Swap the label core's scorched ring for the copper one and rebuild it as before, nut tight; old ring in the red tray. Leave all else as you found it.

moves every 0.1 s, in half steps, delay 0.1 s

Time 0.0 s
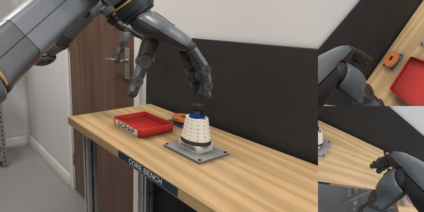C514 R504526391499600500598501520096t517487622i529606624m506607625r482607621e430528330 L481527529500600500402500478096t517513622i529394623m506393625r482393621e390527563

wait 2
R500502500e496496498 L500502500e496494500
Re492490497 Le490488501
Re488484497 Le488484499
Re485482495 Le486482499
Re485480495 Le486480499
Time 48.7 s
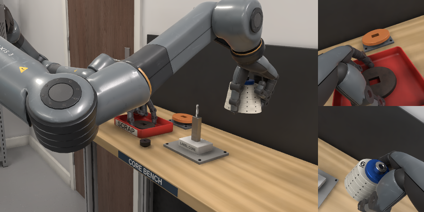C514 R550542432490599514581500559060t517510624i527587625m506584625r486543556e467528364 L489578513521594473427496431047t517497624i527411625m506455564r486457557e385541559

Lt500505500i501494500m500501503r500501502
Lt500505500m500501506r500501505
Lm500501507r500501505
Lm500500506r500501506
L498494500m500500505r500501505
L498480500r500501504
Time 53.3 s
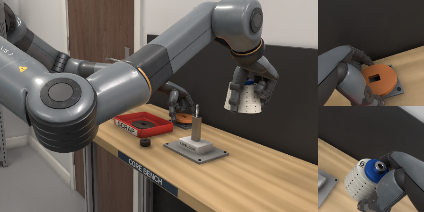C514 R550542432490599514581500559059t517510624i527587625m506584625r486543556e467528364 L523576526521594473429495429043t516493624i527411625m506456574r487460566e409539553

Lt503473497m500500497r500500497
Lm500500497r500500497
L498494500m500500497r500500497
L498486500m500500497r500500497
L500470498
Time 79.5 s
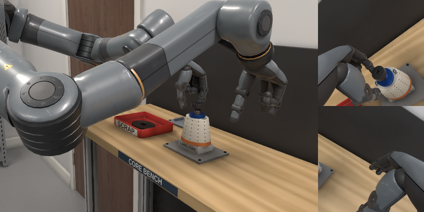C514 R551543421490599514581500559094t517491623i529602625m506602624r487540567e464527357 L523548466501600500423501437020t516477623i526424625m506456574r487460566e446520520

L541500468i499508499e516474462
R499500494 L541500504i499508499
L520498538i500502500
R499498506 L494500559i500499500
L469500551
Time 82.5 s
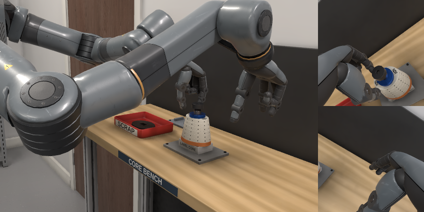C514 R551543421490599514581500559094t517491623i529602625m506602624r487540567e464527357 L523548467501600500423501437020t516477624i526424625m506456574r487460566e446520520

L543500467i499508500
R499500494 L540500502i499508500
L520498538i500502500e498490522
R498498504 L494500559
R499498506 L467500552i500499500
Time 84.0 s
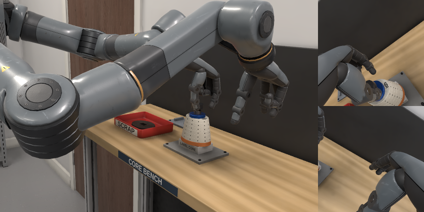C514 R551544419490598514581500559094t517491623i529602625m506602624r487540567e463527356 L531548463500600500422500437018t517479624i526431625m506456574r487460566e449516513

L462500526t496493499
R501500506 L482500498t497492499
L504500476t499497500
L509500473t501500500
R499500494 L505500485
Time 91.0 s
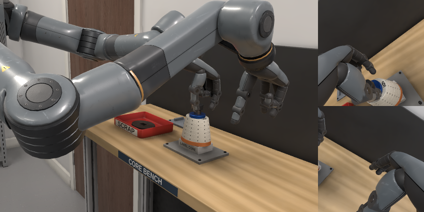C514 R551543418490598514581500559094t517491623i529602625m506602624r487540567e463527356 L531549463500600500422500438019t517479624i526430625m506456575r487460566e449516512

L458502546t497497499
R499498506 L454502521t494492498
R501500506 L466500481e498504502
L492500457t500499500
R501502494 L521498450
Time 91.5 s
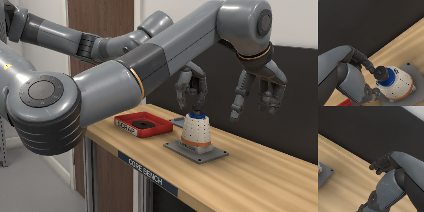C514 R550543421490599514581500559094t517491623i529602625m506602624r487540567e463527357 L523549468500600500422500438018t516477623i526428625m506456574r487460566e446520521

R499500494 L531500465
R499500492 L518500494i499507499
L506492516500500500500i499506499
L501478512500496498500i500501500
R499498506 L500474504500490500500
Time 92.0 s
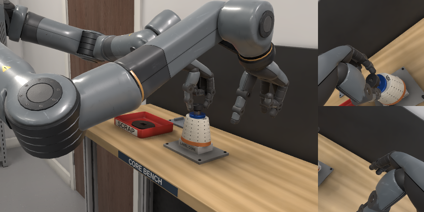C514 R551543419490598514581500559094t517491623i529602625m506602624r487540567e463527357 L527548464500600500422500437018t516478623i526430625m506456575r487460566e448518516

L502480498500482500500
L502488498500478500500e508486481
L500494498500482500500e507482489
L498494502500490500500
L498496502500496500500
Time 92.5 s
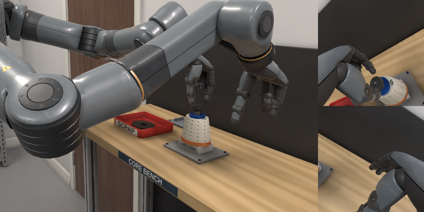C514 R551543419490598514581500559094t517491623i529602625m506602624r487540567e463527357 L528544464500600500432500426018t516478623i526430625m506456575r487460566e450514512

hold
hold
hold
L500500500t500501500i500498500m500500501
Lt500509502i501489502m500499512
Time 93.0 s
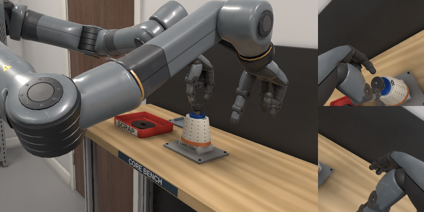C514 R551543420490599514581500559094t517491623i529602625m506602624r487540567e463527357 L528543464500600500433500426018t516478623i526429625m506456575r487460566e450513512

Lt500521502i502481502m500486534
Lt500529499i503472499m500456545
Lt501525496i502476496m500443534
Lm500460514
Lm500476501
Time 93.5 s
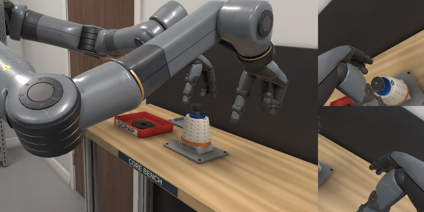C514 R551543420490599514581500559094t517491623i529602625m506602624r487540567e463527357 L528543464500600500433500426090t517509623i529397624m506408625r487460566e450513512

hold
Li500499500
hold
Lt500498501i500502501m500501500
L500508500t500487502i499512502m500507500
L500520500t500482502i498516501m500512500
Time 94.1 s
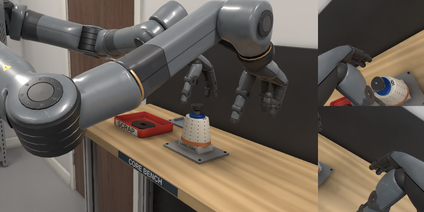C514 R551543420490599514581500559094t517491623i529602625m506602624r487540567e463527357 L528543464500600500433500426096t517513622i529394623m506393624r487460566e450513512

L500528498i499513500m500512500
L498528498t500490500i499511500m500512500
L498520498t500489499i499512500m500512500
Lt500486500i499512500m500512500
L500500500t500488500i499512500m500512500
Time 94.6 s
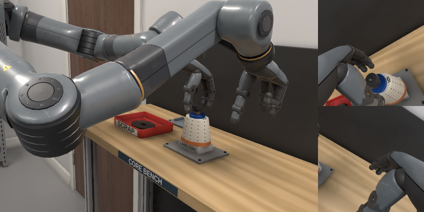C514 R551543420490599514581500559094t517491623i529602625m506602624r487540567e463527357 L527549464500600500433500426060t517491624i527416625m506412624r487460566e450516512

Lt500490500i499512500m500512500
Lt500491500i499512500m500512500
Lt500491500i499512500m500512500
Lt500490500i500500499m500512500
Lt500495498i500505498m500502499
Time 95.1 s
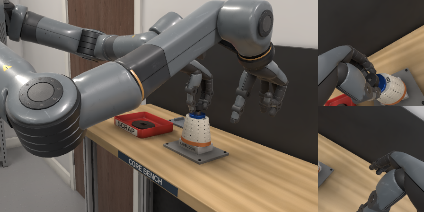C514 R551543420490599514581500559094t517491623i529602625m506602624r487540567e463527357 L528549464500600500433500426026t517475624i525432626m506431625r487460566e450516512

Lt502480493i499513496m500507496r500499498
Lt503468486i498520494m500514492r500500497
Lt503467486i498521493m500516493r500500497
Lt503471489i498519494m500514494r500500497
L498498500500508500500t504468486i498520493m500515493r500500497
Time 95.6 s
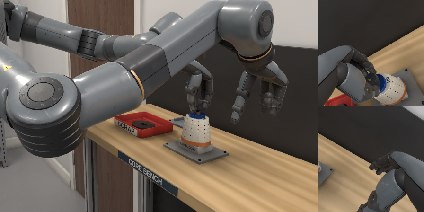C514 R551543420490599514581500559094t517491623i529602625m506602624r487540567e463527357 L528550464500600500433500426022t517472623i525433625m506432624r487460563e450516511

L498498500500520500500r500500497
L498500500500538500500r500500497
L498500500500552500500t503469487
L498498500500560500500r500499498e484498558
L498500500498564502500
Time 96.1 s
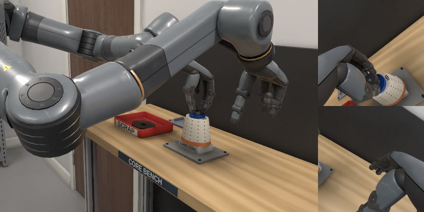C514 R551543420490598514581500559094t517491623i529602625m506602624r487540567e463527357 L528550464500600500417501445021t518471623i525433625m506433624r487460559e448517519

L498500500498564502500
L498500500500564500500r500499499
L498500500500564500500e482492544
L498500500498564500500
L500500500500562500500
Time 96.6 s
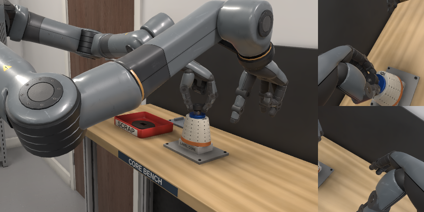C514 R550543420490599514581500559094t517491623i529602625m506602624r487540567e463527357 L528550464500600500400500500021t518471623i525433625m506433624r487458557e443516532

L500500500500562500500
L500500500500564502500
L500500502500564502500
L500500500500564500500
L502500502500564500500t501469486m500514494r500499499
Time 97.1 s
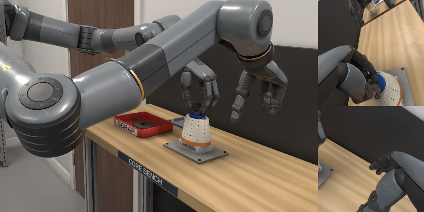C514 R550543420490599514581500559094t517491623i529602625m506602624r487540567e463527357 L527550464500600500416500555021t519471623i525434624m506433623r487458557e441514537

L502500500500564500500
L502500500500564500500
L502498500500562500500
L504498500500564500500
L504498500502554500500t500469487
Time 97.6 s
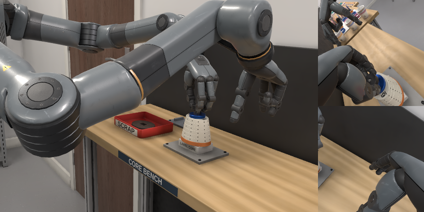C514 R550543420490599514581500559094t517491623i529602625m506602624r487540567e463527357 L527550464500600499460500592021t519471623i525434624m506433623r486457556e444511532

L502498500502536500500
L502498500500526500500
L502498500500522500500
L502498500502522500500
L504498498502522500500
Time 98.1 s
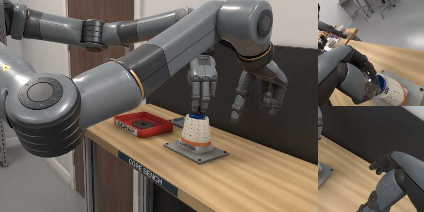C514 R550543420490599514581500559094t517491623i529602625m506602624r487540567e463527357 L527550465500600499493501600021t519472623i525434624m506434623r486457556e448509524

L504498498502520500500t498469487m500513495
L504498500502514500500
L504498500502512500500
L502500500500500500500
hold
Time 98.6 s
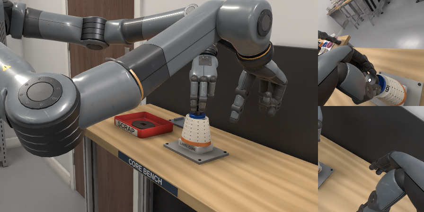C514 R550543420490599514581500559094t517491623i529602625m506602624r487540567e463527357 L527550465500600499508501600021t520472623i525434624m506434623r486457556e450507518

hold
L502500498
Lt496469487
L502500500500500500500
hold
L502500498
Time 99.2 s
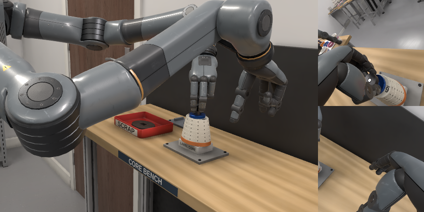C514 R550543420490599514581500559094t517491623i529602625m506602624r487540567e463527357 L527550465500600498505502600021t519472623i525434624m506434623r486457556e450508519

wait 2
Lt497483495i499509498m500507498
L502500498502502500500t500499500i500501500m500501500
Lt500501500i500499500m500499500
Lt500501500i500499500m500498500
Li500498500m500497500
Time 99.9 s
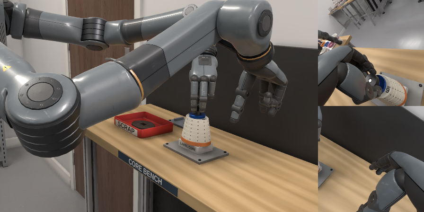C514 R550543420490599514581500559094t517491623i529602625m506602624r487540567e463527357 L527550464500600498506502600026t520475623i525433625m506433624r486457556e450508519

Lt499501500i500497500m500497500
Lt498508499i501492499m500492500r500502504
Lt496515500i501487500m500486501r500503506
Lt497519499i502484500m500483500r500502507
Lt498513500i501487500r500501506
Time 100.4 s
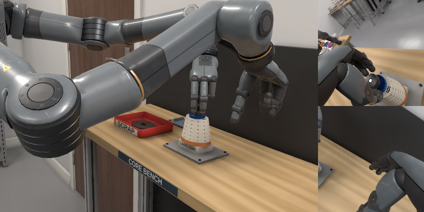C514 R551543419490599514581500559094t517491623i529602625m506602624r487540567e463527357 L528550464500600499506501600049t518487623i526421625m506420625r487460561e450508519

Lt500506500m500494500r500500504
hold
L500492500r500500501
L500476500r500500501
L495458507502498500500
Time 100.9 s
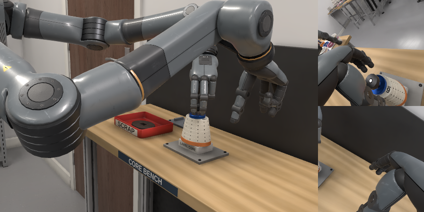C514 R551543420490599514581500559094t517491623i529602625m506602624r487540567e463527357 L528549464500600499506501600068t517496623i527411624m506411625r487460566e450507519

L486446516502494500500
L469448533500484500500
L451460553500474500500
L437472569500468502500e437512613
L431474571500466500500e429502610
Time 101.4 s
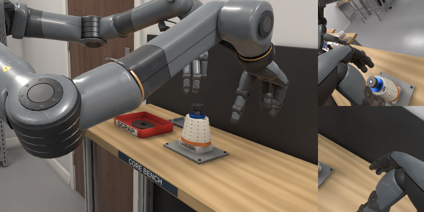C514 R551543419490598514581500559094t517491623i529602625m506602624r487540567e463527357 L520536473500600500491500600068t517496623i527411624m506411625r487460567e445507532

L436476563500468500500e431500589
L445478554500472502500
L458484542500478502500
L471490531500486502500
L484494518500492502500
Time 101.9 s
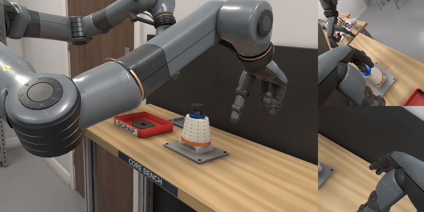C514 R550543420490598514581500559094t517491623i529602625m506602624r487540567e463527357 L505531488500600501466499594068t517496623i527411624m506411625r487460567e428507555

hold
hold
hold
hold
hold
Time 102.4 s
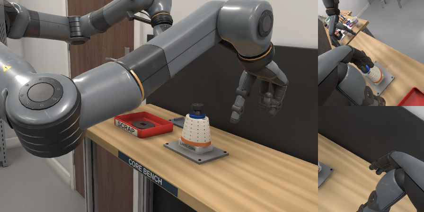C514 R551543420490599514581500559094t517491623i529602625m506602624r487540567e463527357 L504530489500600501464499593068t517496623i527411624m506411625r487460567e425507557

hold
hold
hold
hold
hold
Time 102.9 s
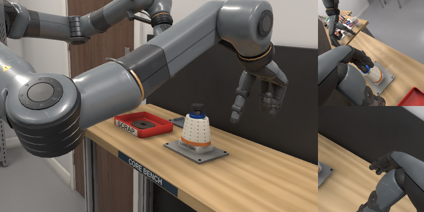C514 R551543420490599514581500559094t517491623i529602625m506602624r487540567e463527357 L504530489500600501464499593068t517496623i527411624m506411625r487460567e425507557

hold
hold
hold
hold
hold
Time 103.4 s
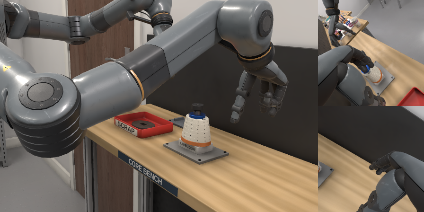C514 R551543420490599514581500559094t517491623i529602625m506602624r487540567e463527357 L504530489500600501464499593068t517496623i527411624m506411625r487460567e425507557

done
